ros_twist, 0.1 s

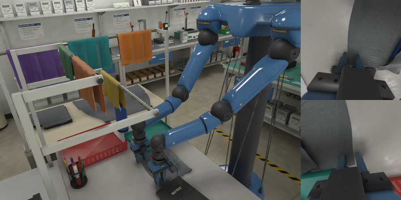R 620 -145 13, 0 0 -100, 100 -5 0, 31. L 625 35 13, 0 0 -100, -100 5 0, 26. Base. Camera 1057 674 834, -48 -76 -45, -83 56 -5

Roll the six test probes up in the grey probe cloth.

right_twist: {linear: {x: 0.000, y: 0.000, z: 0.000}, angular: {x: 0.00, y: 0.00, z: 0.00}}
right_gripper: {position: 0.022}
left_twist: {linear: {x: 0.000, y: 0.000, z: 0.000}, angular: {x: 0.00, y: 0.00, z: 0.00}}
left_gripper: {position: 0.022}
cmd_vel: {linear: {x: 0.000, y: 0.000}, angular: {z: 0.00}}
